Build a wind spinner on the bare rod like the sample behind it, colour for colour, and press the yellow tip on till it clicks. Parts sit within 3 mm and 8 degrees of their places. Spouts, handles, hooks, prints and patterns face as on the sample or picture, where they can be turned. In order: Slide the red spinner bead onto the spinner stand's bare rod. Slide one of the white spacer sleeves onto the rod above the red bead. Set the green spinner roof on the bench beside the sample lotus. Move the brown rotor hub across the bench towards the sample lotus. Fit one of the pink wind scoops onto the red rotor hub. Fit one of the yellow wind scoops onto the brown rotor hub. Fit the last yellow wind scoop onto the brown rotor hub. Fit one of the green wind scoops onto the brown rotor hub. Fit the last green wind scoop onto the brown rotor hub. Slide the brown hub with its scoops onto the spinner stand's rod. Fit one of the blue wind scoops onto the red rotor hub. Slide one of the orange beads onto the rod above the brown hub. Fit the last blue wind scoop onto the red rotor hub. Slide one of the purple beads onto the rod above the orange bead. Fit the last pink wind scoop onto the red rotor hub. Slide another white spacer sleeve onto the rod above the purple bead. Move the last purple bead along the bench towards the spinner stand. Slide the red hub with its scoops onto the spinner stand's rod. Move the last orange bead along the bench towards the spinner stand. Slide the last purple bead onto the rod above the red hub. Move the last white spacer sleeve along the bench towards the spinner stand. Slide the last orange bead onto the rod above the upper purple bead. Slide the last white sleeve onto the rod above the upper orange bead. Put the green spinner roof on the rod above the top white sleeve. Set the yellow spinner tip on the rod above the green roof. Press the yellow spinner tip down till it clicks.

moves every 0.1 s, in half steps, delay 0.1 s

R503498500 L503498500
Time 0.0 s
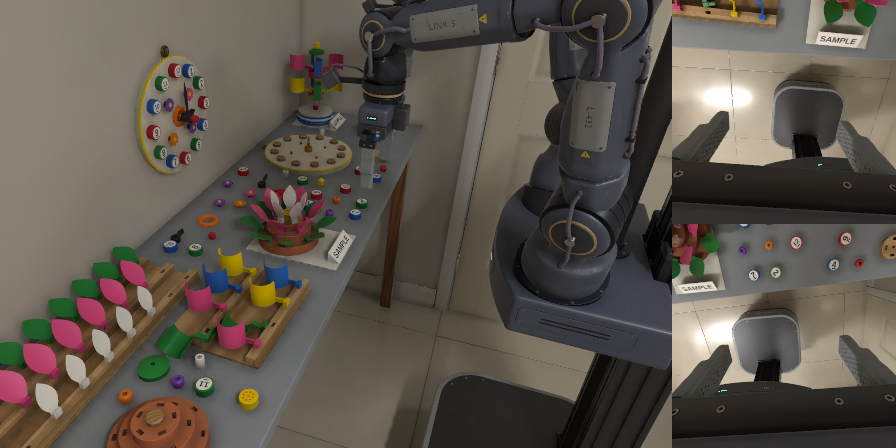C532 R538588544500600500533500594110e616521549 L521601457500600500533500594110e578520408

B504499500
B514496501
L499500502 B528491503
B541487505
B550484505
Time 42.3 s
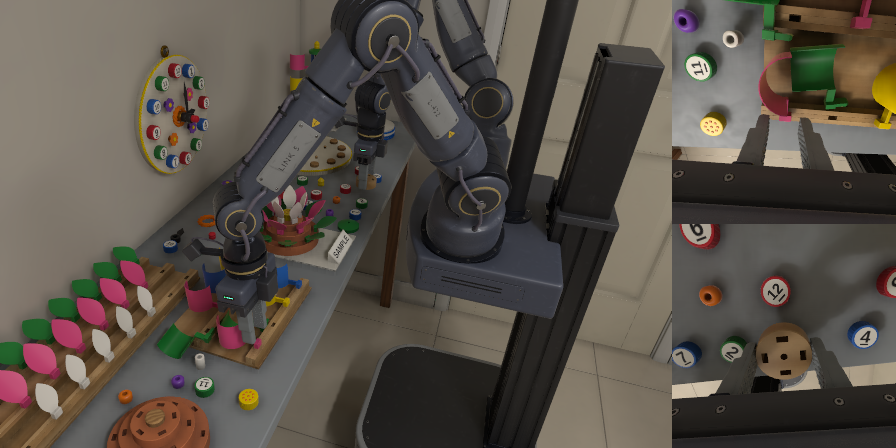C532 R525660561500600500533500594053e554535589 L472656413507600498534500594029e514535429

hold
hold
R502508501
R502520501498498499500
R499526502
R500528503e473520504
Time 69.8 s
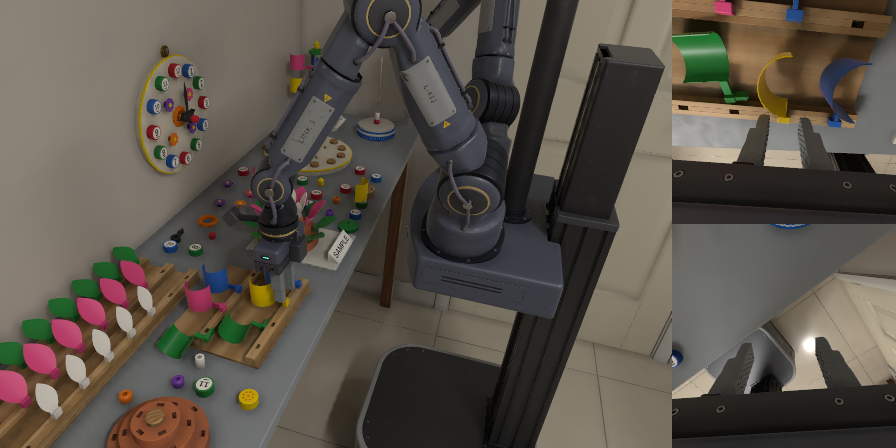C532 R564641627499600500576500565063e597524587 L482658440506600498534500594029e515531441

L503520500
L503516500
L501508498
hold
hold
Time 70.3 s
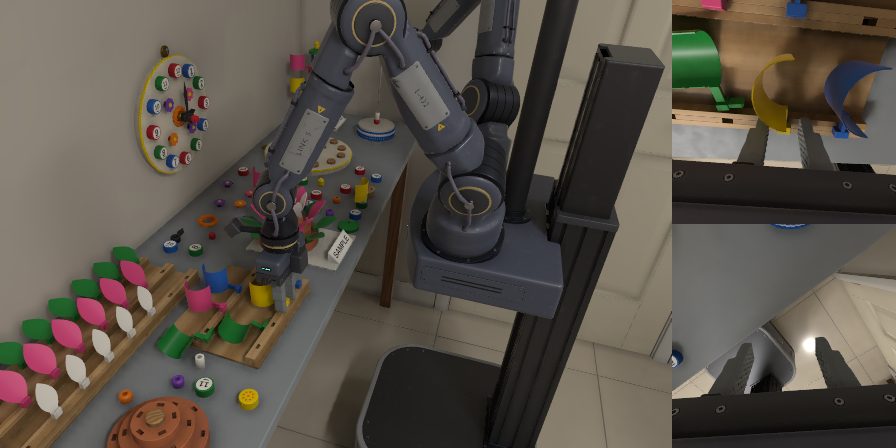C532 R564641627499600500576500565063e597523587 L482663440506600498534500594029e512533441

L502500501499500502471
hold
L501498498
hold
hold
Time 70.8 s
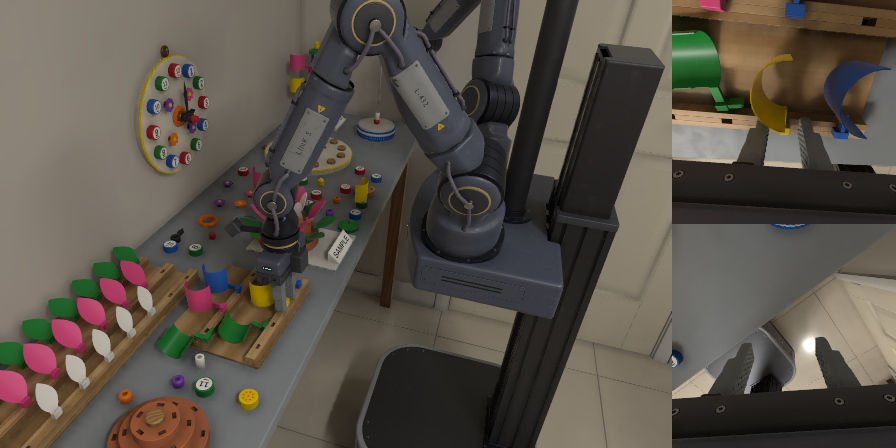C532 R564641627499600500576500565063e597523587 L482663440506600498534500594019e512533441

hold
hold
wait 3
L500488500
L500476500
L500460500
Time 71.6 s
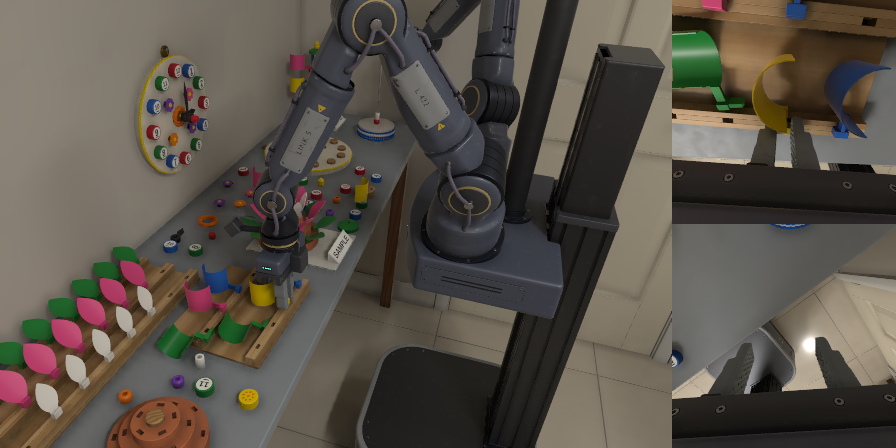C532 R564641627500600500576500565063e597523587 L482661440506600498534500594013e514532441

L502446501
L505426507500502500500
L508410515501506498500
L514408533501512498500
L519414552502518501500
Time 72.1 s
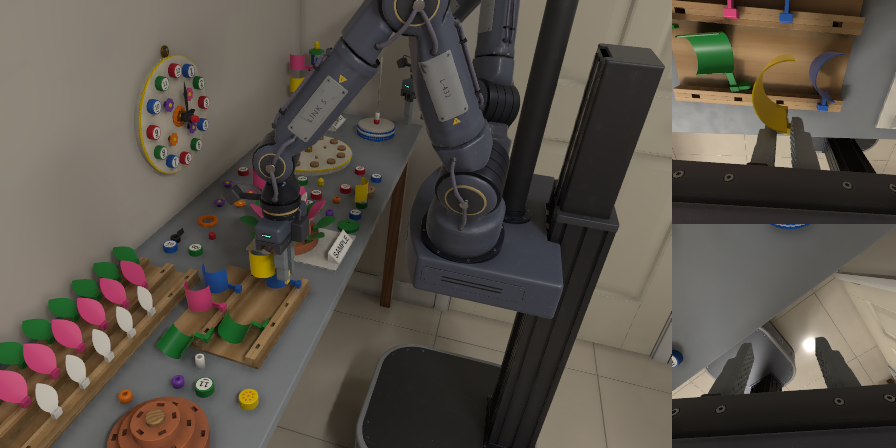C532 R564641627500600500576500565063e597523587 L483642443505600498537500593013e532522438

L528430573502526501500
L533452588501532498500
L535472595501536498500
L537488599502536501500
L538496600502536501500
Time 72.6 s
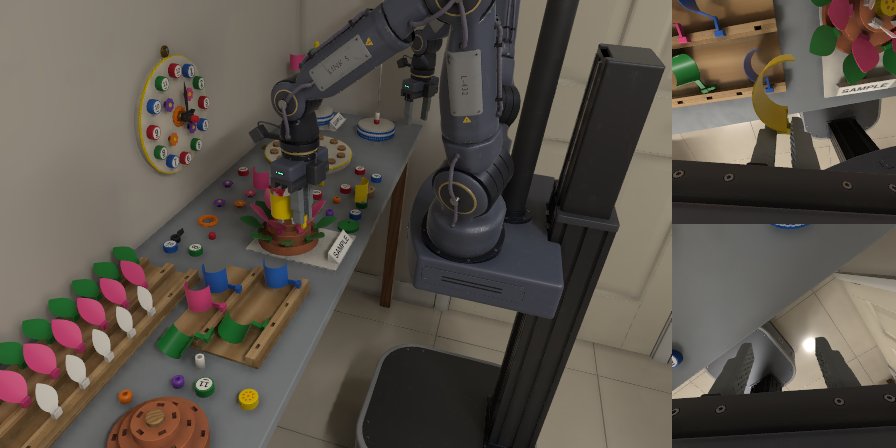C532 R564641627500600500576500565063e597524587 L491628466504600497561500579013e540520437

L537498602503538500500
L537500599503536500500
L537500602503536500500
L537500599504536501500
L537500599504536501500e485500558
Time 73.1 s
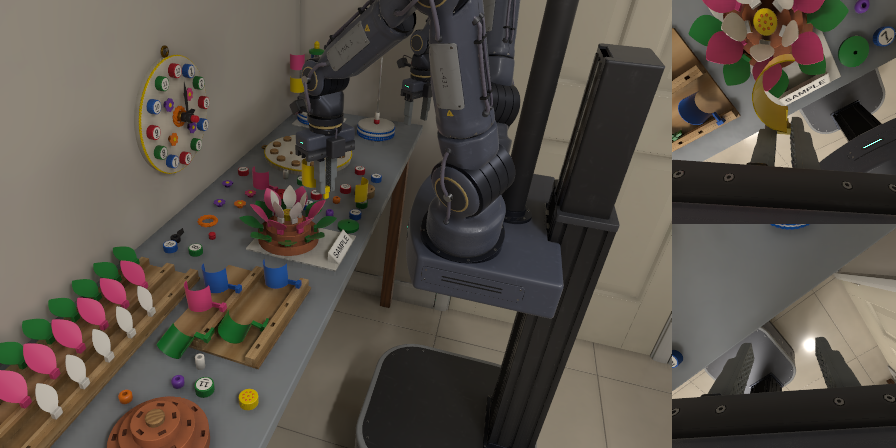C532 R564641627500600500576500565063e597524587 L501628494503600497585499553013e535520449

L535498598503534500500
L538498600502536501500
L538500598502536501500
L537500599503536500500
L535498598503536500500
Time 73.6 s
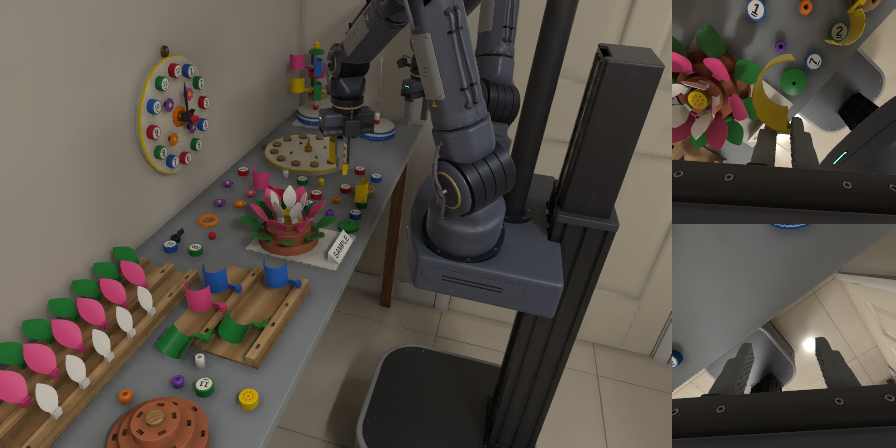C532 R564641627500600500576500565063e597523587 L511628522501600498598499521013e531522467

L537498596503536500500
L537502596504536501500
L535508595503534503500
L535524595502534501500
L533542588503532500500
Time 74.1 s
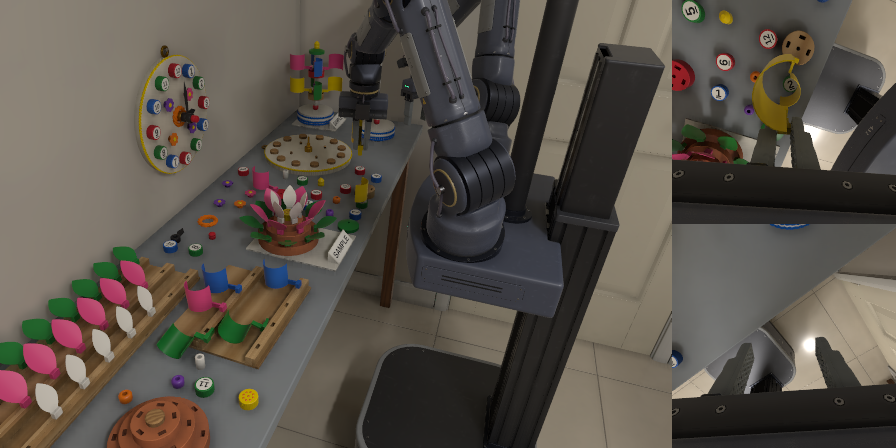C532 R564641627499600500576500565063e597523587 L521629550500600499599500487013e530529488

L528566573503528500500
L520584554503520500500
L511586530502512501500
L507578514502506501500
L503556503
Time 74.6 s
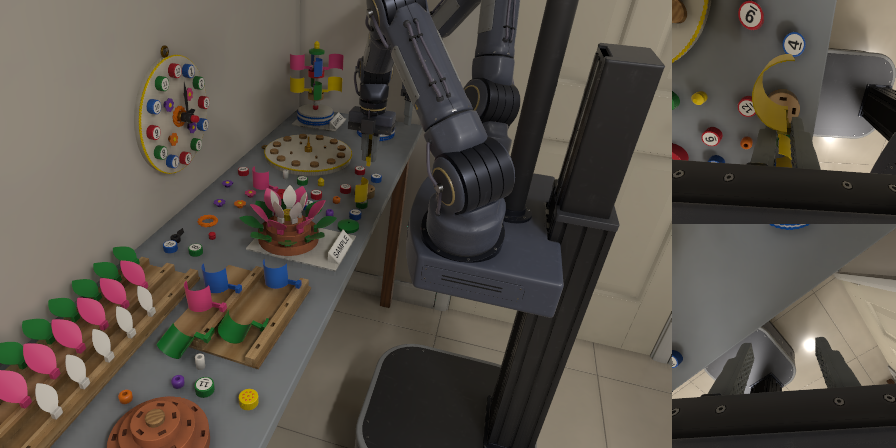C532 R564641627499600500576500565063e597523587 L526650566500600499594500467013e528542506

L500532497
L500514497
hold
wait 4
L501498496
hold
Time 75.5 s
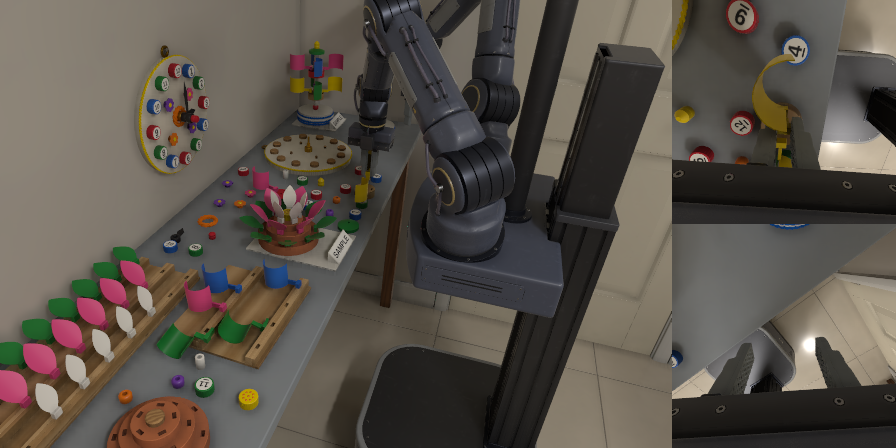C532 R564641627499600500576500565063e597523587 L526656566500600500594500467013e527544508

hold
hold
L500508497
L500514497
L500516497500502500500
